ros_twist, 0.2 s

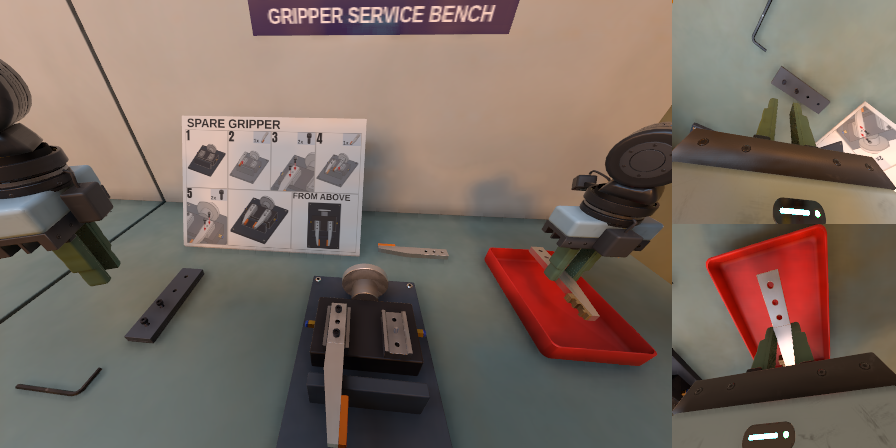R 514 -394 67, 0 -1 -100, -9 -100 1, 21. L 447 311 145, 0 0 -100, 96 28 0, 19. Base. Head 0 35. Camera 226 0 373, 82 0 -57, 0 -100 0

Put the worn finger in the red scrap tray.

right_twist: {linear: {x: -0.017, y: 0.007, z: -0.142}, angular: {x: 0.03, y: 0.04, z: -0.01}}
right_gripper: {position: 0.000}
left_twist: {linear: {x: 0.000, y: 0.000, z: 0.000}, angular: {x: 0.00, y: 0.00, z: 0.00}}
left_gripper: {position: 0.019}
cmd_vel: {linear: {x: 0.000, y: 0.000}, angular: {z: 0.00}}
head: {pan: 0.00, tilt: 0.00}
